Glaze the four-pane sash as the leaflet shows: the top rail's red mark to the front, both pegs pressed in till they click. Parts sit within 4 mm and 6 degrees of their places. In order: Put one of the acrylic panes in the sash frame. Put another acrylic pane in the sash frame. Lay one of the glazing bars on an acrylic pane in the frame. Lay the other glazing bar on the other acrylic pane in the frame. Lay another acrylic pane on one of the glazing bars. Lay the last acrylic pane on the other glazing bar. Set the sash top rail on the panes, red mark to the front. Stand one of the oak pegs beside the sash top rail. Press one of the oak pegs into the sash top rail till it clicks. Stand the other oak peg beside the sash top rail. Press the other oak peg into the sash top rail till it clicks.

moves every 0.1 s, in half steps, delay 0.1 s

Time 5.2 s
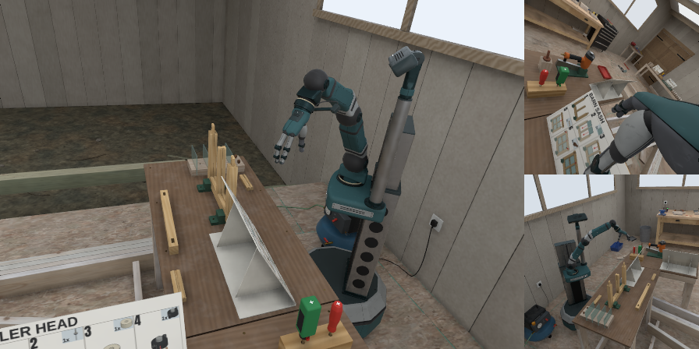C529 R535619500501600499438500422096t515488623i521606624m504606625e597612587

hold
R500498500
R500492500e500492500
R500484500e501482502
R501476502e501474502
R501470502e501468502
R500462500e500462500
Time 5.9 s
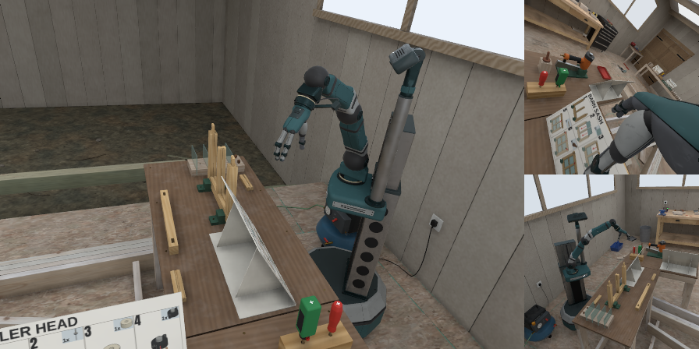C529 R535616501501600499438500422096t515488623i521606624m504606625e597609587

R500454500e499458498
R500450500e494460494
R500446500e493464492
R500448500e494462494
R500454500e499458498
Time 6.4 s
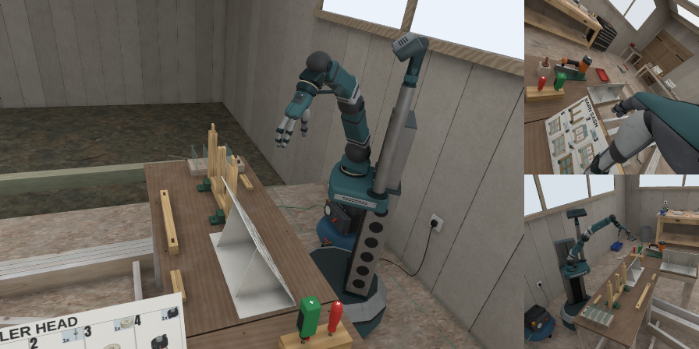C529 R535604500501600500438500422096t515488623i521606624m504606625e596599585

R500458500e501456502
R500456500e501456502
R501454502e500456500
R501454502e499458498
R500458500e500458500
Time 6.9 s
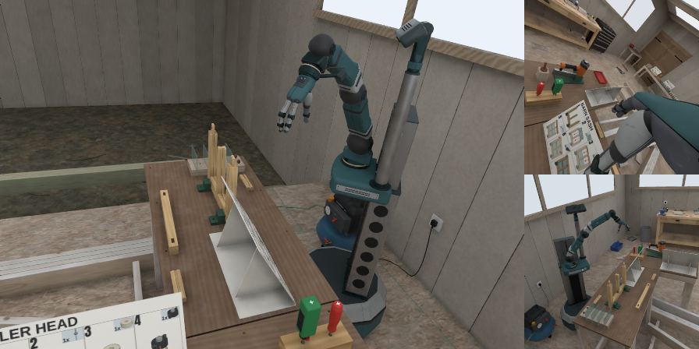C529 R535592500501600499438500422096t515488623i521606624m504606625e596588585

R500460500e501456502
R500460500e501456502
R500454500e499458498
R500454500e500454500
R500454500e500454500
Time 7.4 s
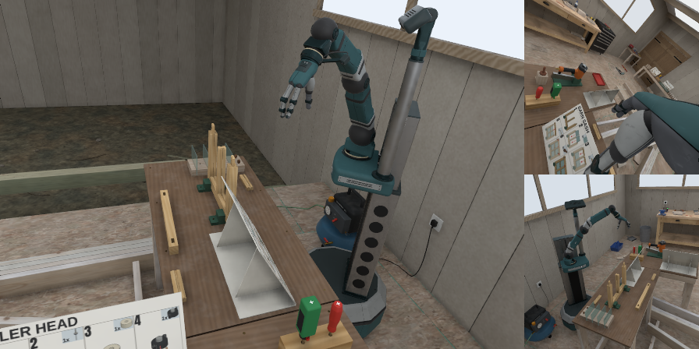C529 R535581500501600499438500422096t515488623i521606624m504606625e596577585

R501456502e501454502
R501458502e501454502
R500456500e500458500
R500456500e500456500
R500454500e499458498
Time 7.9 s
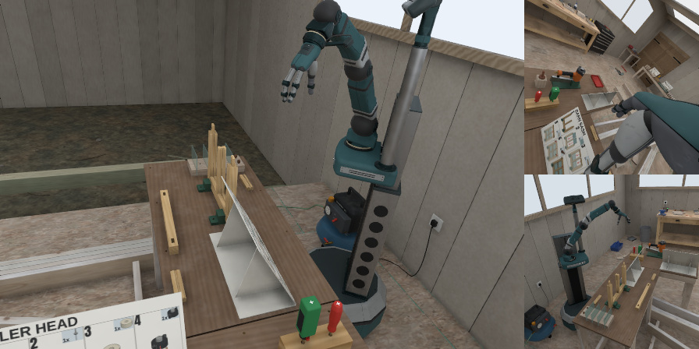C529 R535570500501600499438500422096t515488623i521606624m504606625e596565585

R500458500e501454502
R500456500e501454502
R501456502e501454502
R501454502e500458500
R500456500e500458500
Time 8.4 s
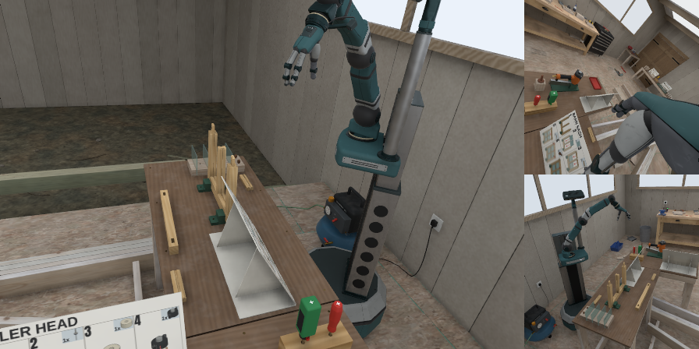C529 R535558500501600499438500422096t515488623i521606624m504606625e596554585

R500456500e499458498
R500458500e500456500
R500458500e501456502
R498456501e501454502
R501454502e501454502
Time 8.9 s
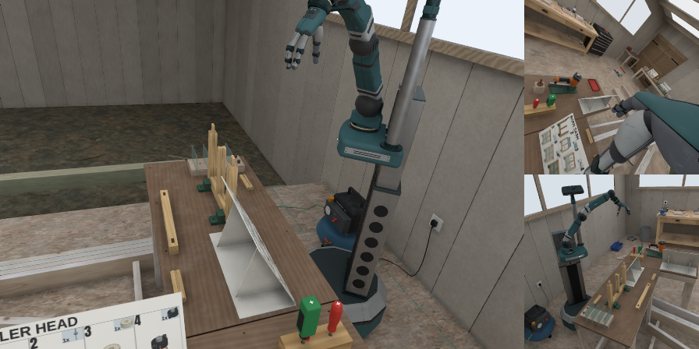C529 R535547500501600499438500422096t515488623i521606624m504606625e596543585

R501454502e500456500
R501458502e501456502
R500464500e504452507
R500472500e508450510
R500480500e506466506
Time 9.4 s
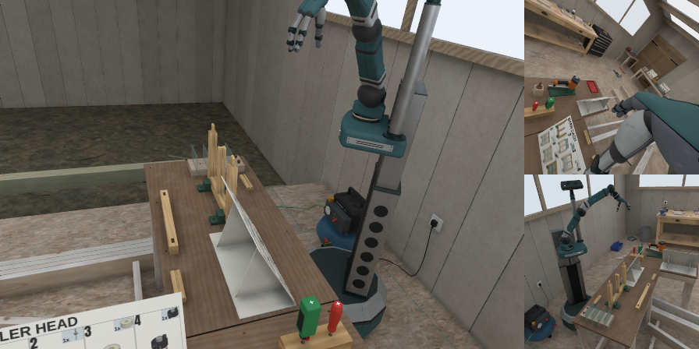C529 R535537500501600500438500422096t515488623i521606624m504606625e596531586

R501488502e502484504
hold
hold
R500498500
hold
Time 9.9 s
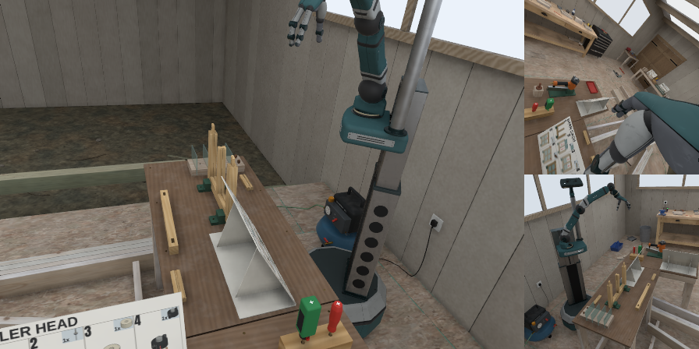C529 R535534500501600500438500422096t515488623i521606624m504606625e597526587

hold
B501500498
B507500491
B515500480
R493500504 B525499467
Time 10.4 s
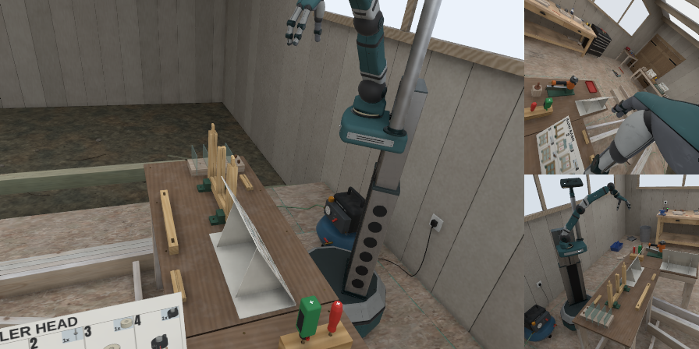C529 R533534502500600500437500423096t515488623i521606624m504606625e596527587

B534499455
R494500506 B542498445
B549497436
B554496428
B559496425
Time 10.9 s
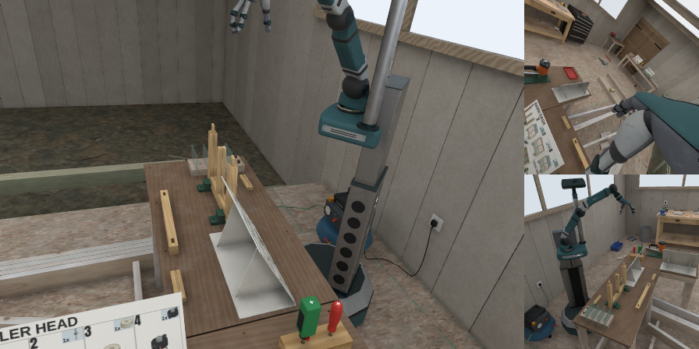C529 R498534528500600500425500434096t515488623i521606624m504606625e574526602

B561496421
B563495419
R500498504 B562495418
B561495422
B557496427
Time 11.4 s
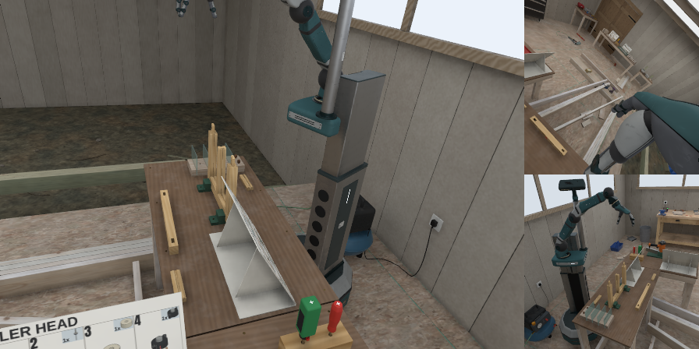C529 R445534593500600499408500460096t515488623i521606624m504606625e543527636

B552496433
R504498498 B546497440
R505498497 B539498450
B531498461
B522499471
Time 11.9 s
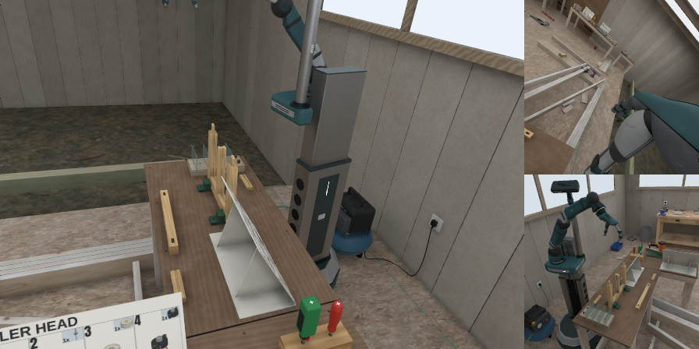C529 R421534647500600499402500481096t515488623i521606624m504606625e525527669

R503498496 B513499484
R503498494 B504499491
B500499481
R502500499 B499499463
B500499449
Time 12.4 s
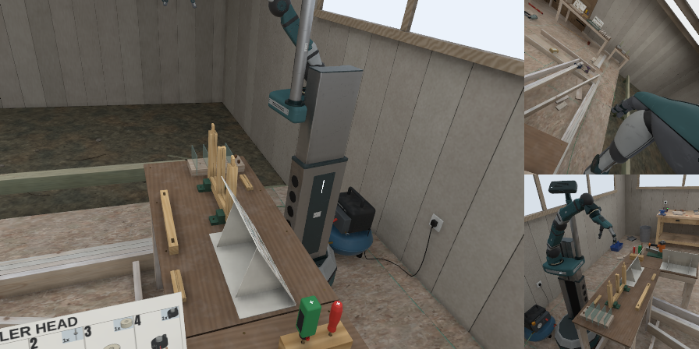C529 R418534658500600499401500487096t515488623i521606624m504606625e522526678

B500499449
B500499460
B500499480
R502498495
hold
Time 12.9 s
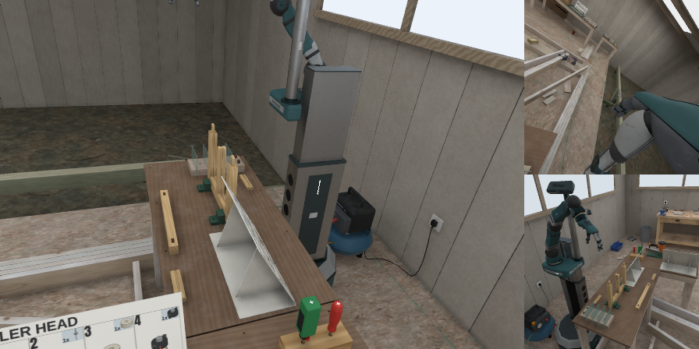C529 R418534682500600499400500501096t515488623i521606624m504606625e524526687

R500500500
hold
hold
hold
hold
R503528496500498500500t500510501i500490501m500489500 B500500500
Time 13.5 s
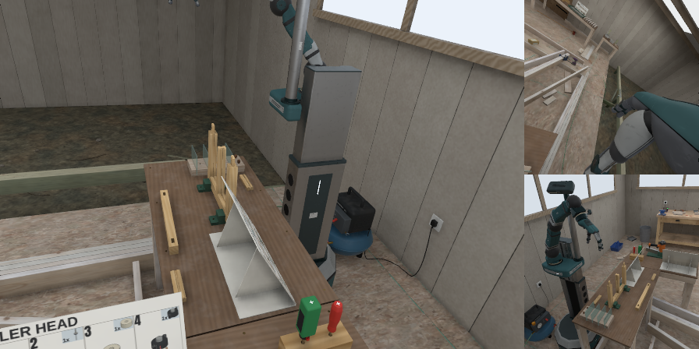C529 R418534682500600499400500501096t515488623i521606624m504606625e524527686

R507560492503496501500t500512501i500488501m500488500
R513596486503494501500t500513501i500487501m500488500
R516620484503492501500t500512500i500489500m500488500
R515638482504492500500t500512500i500489500m500488500
R513642482504490500500t500512500i500490500m500488500
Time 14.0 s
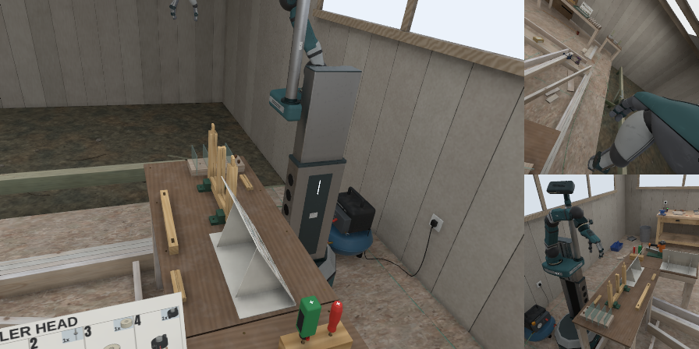C529 R420552679500600501400500497073t515503625i521590626m504592625e535520686

R514642481504490500500t500512500i500489500m500488500
R516642480503490501500t500510500i500488500m500488500
R516642480504490503500t500509500i500488500m500488500
R514640481504490503500t500509500i500494500m500495500
R514642481504490500500t500503500i500495500m500495500
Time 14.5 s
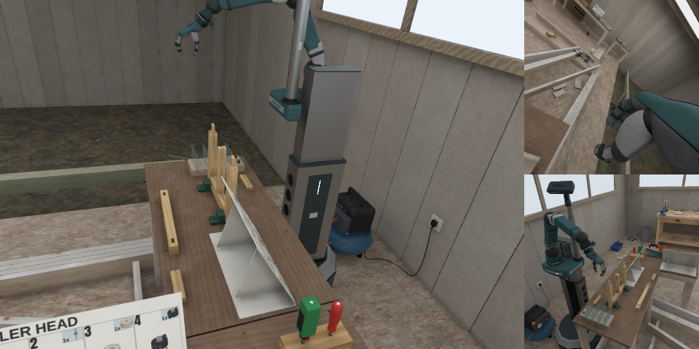C529 R423585675499600504401500489041t515518625i521574626m504574625e539518685

R514642481504490500500t500503500
R514642481503492501500t500502499i500496499m500498499
R514640481503492501500t501510498i500493498m500496499
R516642480503490501500t500502500i500500499m500499500
R514642481505490502500i500502501
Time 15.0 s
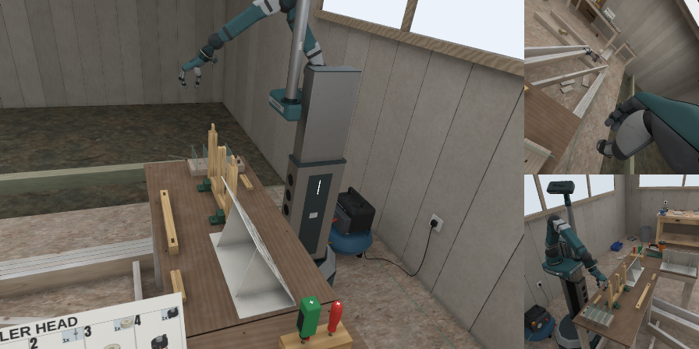C529 R426621671498600508402500481027t515525624i521566625m504568625e528523682

R514642481504490503500i500504501
R516640480503490501500m500501500
R514632481503490501500
R513624482503492501500
R510614485503494501500
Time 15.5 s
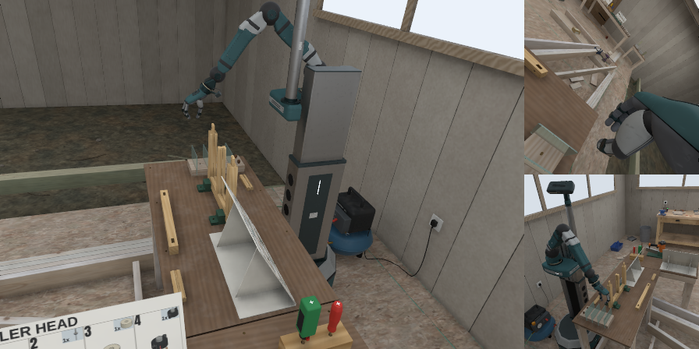C529 R430661666497599512404500471026t515527624i521567625m504567625e511538678

R509602491501494502500
R506584494501496502500
R503564496
R501542497
R502526499
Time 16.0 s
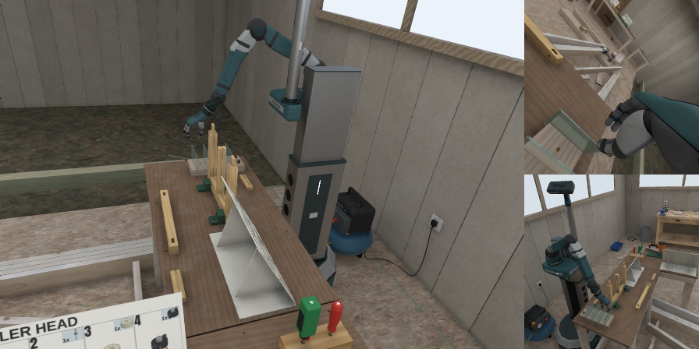C529 R432686663496599513405500468026t515527624i521567625m504567625e500554675

R500512500
hold
hold
hold
R503508485500496500500t500505500i500495500m500495500
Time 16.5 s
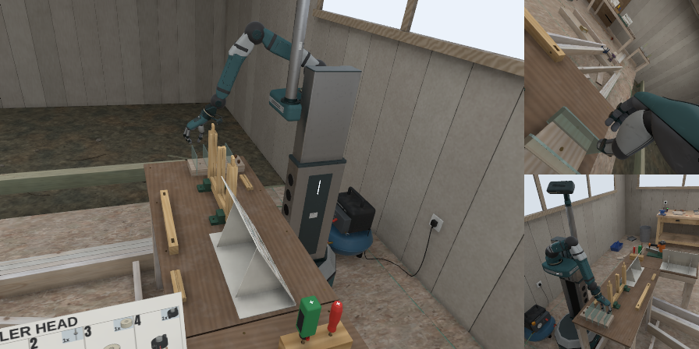C529 R432689663496599513405500468026t515527624i521567625m504567625e498557675

R505518472500494500500
R504530475t500505500i500495500m500495500
R502538487t500504500i500495500m500495500
R501544497t500504500i500495500m500495500
R500544500t500504500i500495500m500495500
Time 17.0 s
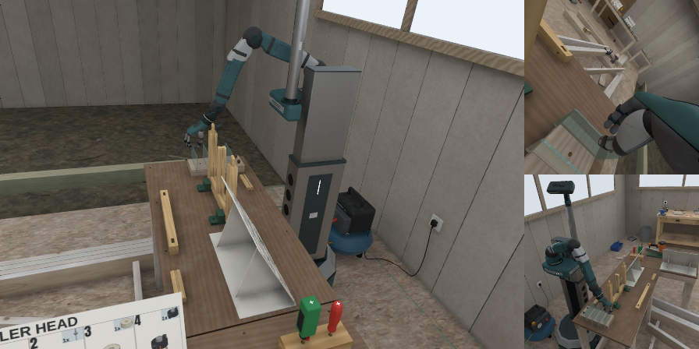C529 R433696659496599513406500465013t515533624i521561625m504560625e497562673

R499542498t500504500i500495500m500495500
R500540500t500505500i500495500m500495500
R500532500t500505500i500494500m500495500
R503522501t500505500i500495500m500495500
Rt500502499i500498499m500499499
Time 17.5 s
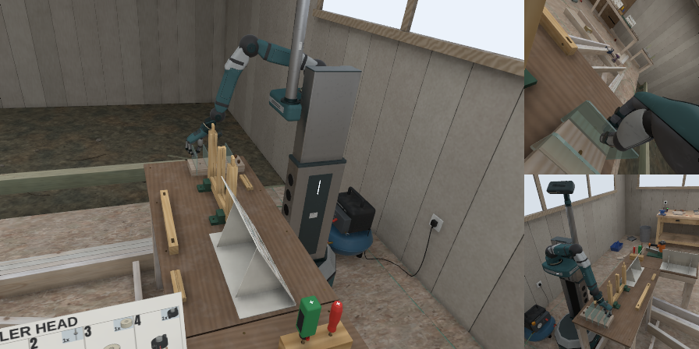C529 R432706659496599513406500465001t515538625i521554626m504554626e493571672

R502504499t500506498i500497498m500499499
R500502500t501507497
Rt501508497i499495498m500497499
Rt501507498
hold
hold
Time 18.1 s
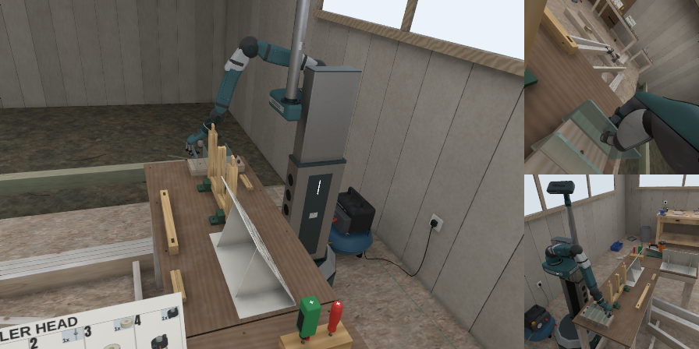C529 R433707659495599513406500465000t515539624i521553625m504553625e493572672

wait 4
R500496500
R500474500
R500446500
R500416500
R503394501
R505384502
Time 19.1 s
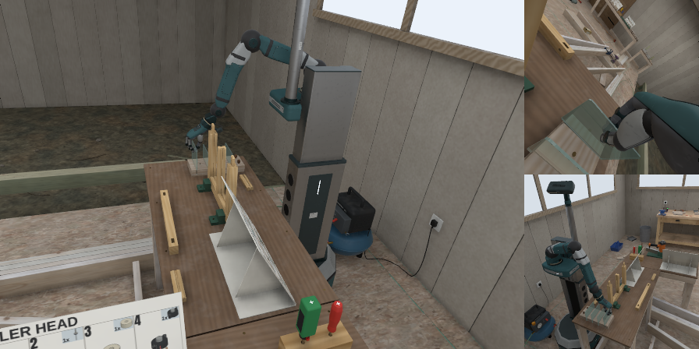C529 R432697659495599513406500465000t515539624i521553625m504553625e496564672

R510384501
R513384502
R518384504
R523384505
R528384505
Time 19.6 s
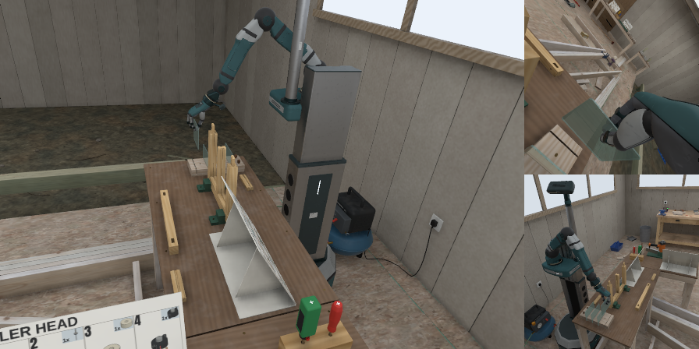C529 R435667659495599512406500465000t515539624i521553625m504553625e510540675

R531380506
R533380507
R531390506
R526404506
R519424505
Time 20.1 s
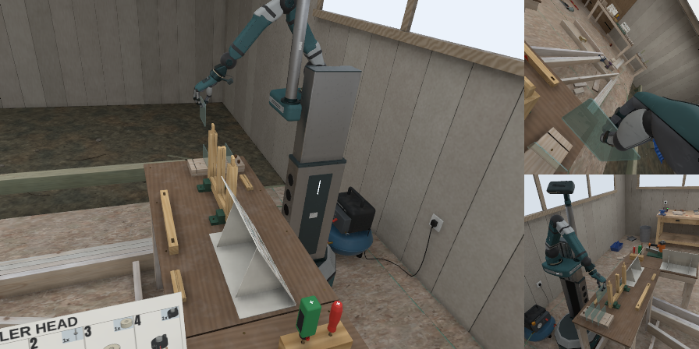C529 R443638661495599512406499465000t515539624i521553625m504553625e532522679

R515444503
R510464501
R505478502
hold
hold
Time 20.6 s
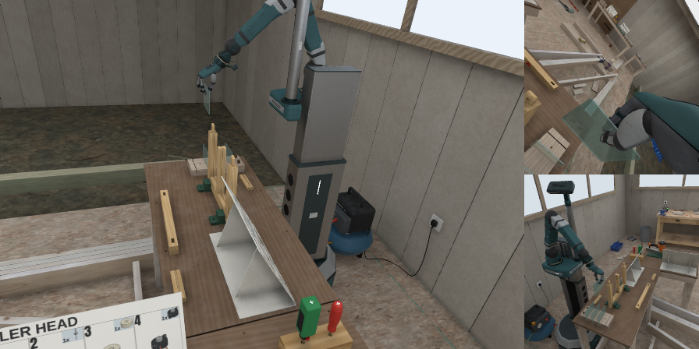C529 R447625661495599513406500465000t515539624i521553625m504553625e542516681

R500500500
hold
B499500500
B493500500
B481500500
Rt500507498i500496499 B466500500
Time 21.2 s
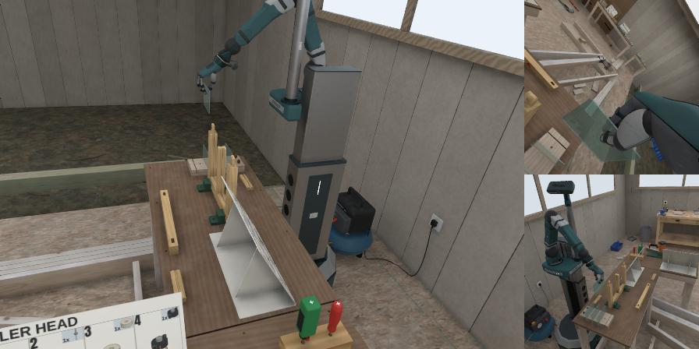C529 R447624661495599512406500465000t515539624i521553625m504553625e543516680

B453500499
B444500499
B438500500
B435500500
B436500500
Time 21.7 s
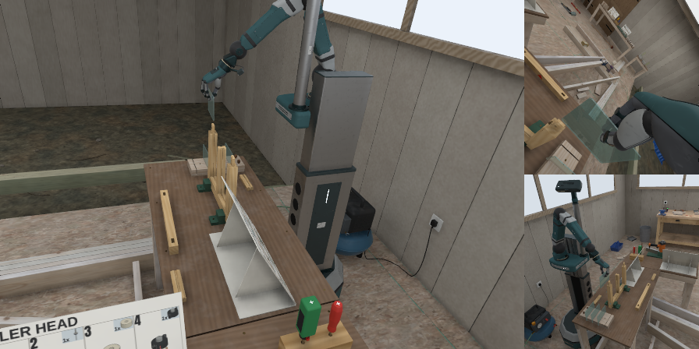C529 R454624641495599513406500465000t515539624i521553626m504553625e551516657

B441500501
B449500501
B460500501
B473500500
B487500500
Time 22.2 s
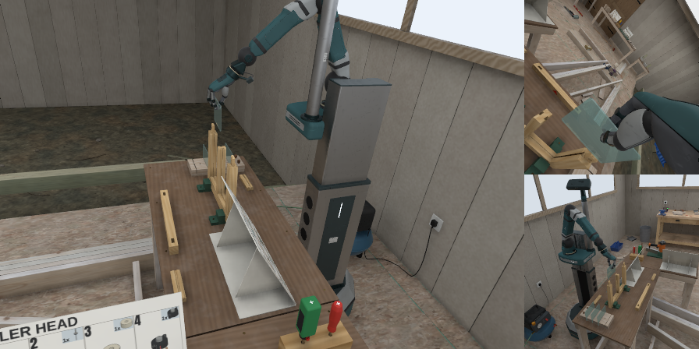C529 R465624611495599513407500464000t515539624i521553626m504553625e561516631

hold
hold
hold
hold
hold
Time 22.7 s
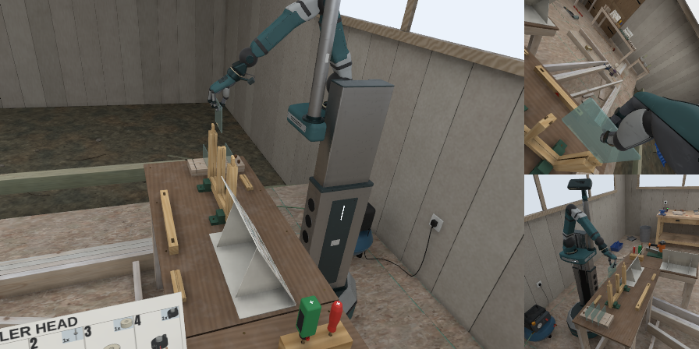C529 R466624608495599513406500465000t515539624i521553626m504553625e562516628

hold
hold
hold
R503512489502496504500
R504526482501492506500
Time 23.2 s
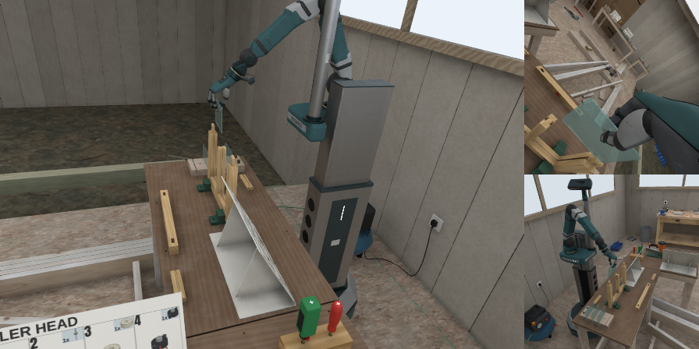C529 R466624608495599513407500464000t515539624i521553626m504553625e562516628

R504540486501494506500
R500546496
R500540500
R500524500
R502510499
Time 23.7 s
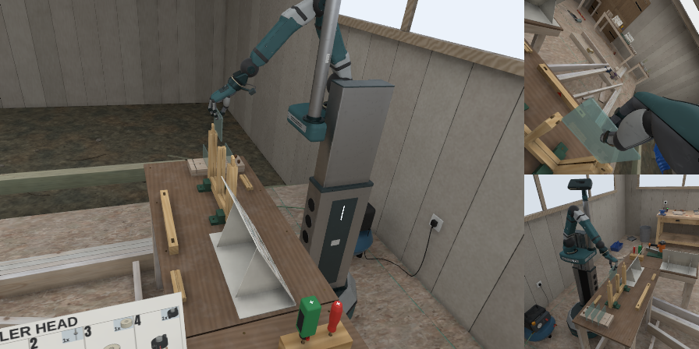C529 R467633606492599513408497461000t515539624i521553626m504553625e557519626

hold
hold
hold
R499504503501498502500
R499508503
R501512502
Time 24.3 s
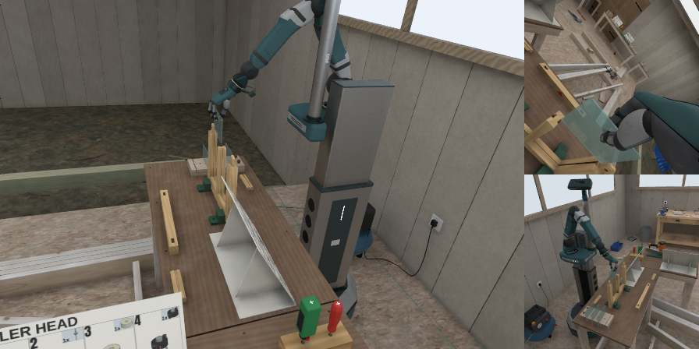C529 R467635606491599513408497461000t515539624i521553626m504553625e556519626

R500512500
R500514500
R501514502
R501516502
R500516500
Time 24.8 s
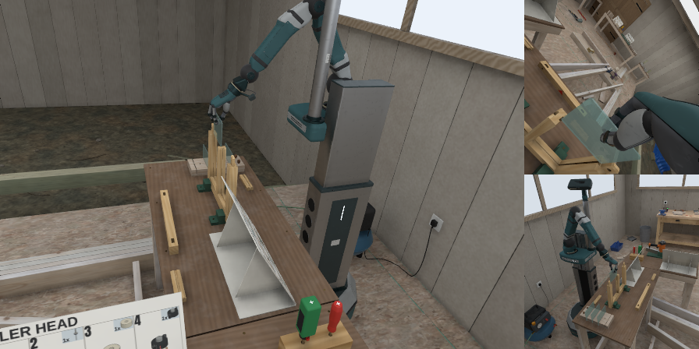C529 R467638606490599514408497460000t515539624i521553626m504553625e554521626

R502516499
R502512499
hold
R500502500
hold
